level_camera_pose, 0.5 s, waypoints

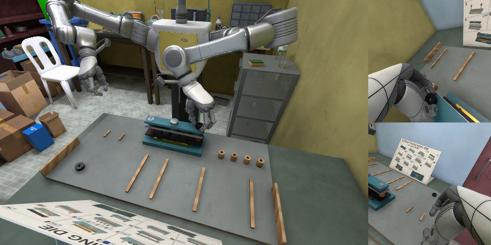R -329 365 645, 33 94 -9, -10 -6 -99, 16, tips 16 28 122, 17 74 124, 7 47 80, -11 44 71. L 57 392 476, 1 100 0, -80 1 60, 22, tips 16 -34 134, 26 -72 135, 7 -74 135, -11 -44 67. Base. Camera 517, 1 63 78, 100 -2 0
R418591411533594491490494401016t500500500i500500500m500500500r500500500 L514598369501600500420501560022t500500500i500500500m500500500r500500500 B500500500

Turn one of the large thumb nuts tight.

L514598370500600500473500596007t501487496i499507499m500508497r500498494
